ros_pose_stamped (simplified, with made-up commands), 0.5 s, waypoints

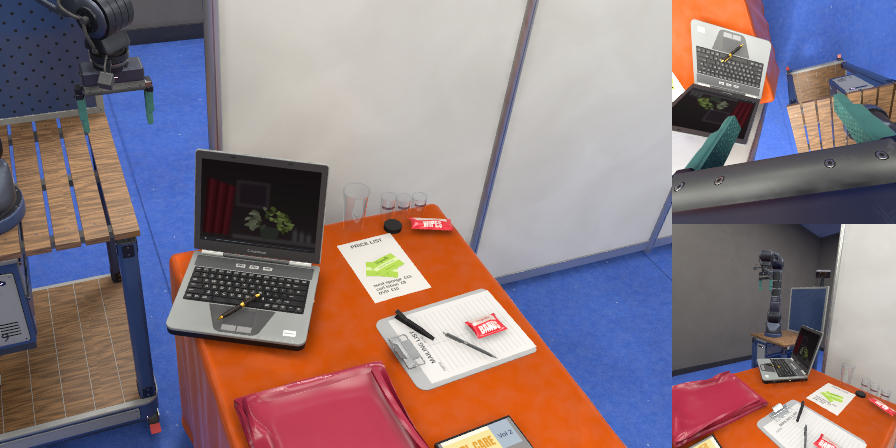R 521 243 1291, 0 0 -100, 0 -100 0, 110. Camera 1834 125 2087, -71 32 -63, 37 93 7
pose: {position: {x: 0.5205, y: 0.2432, z: 1.2912}, orientation: {x: 1.000, y: 0.000, z: 0.000, w: 0.000}}
gripper: {position: 0.1100}

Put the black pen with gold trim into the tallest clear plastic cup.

pose: {position: {x: 0.5214, y: 0.2590, z: 1.2612}, orientation: {x: 0.998, y: 0.061, z: -0.013, w: 0.018}}
gripper: {position: 0.1040}
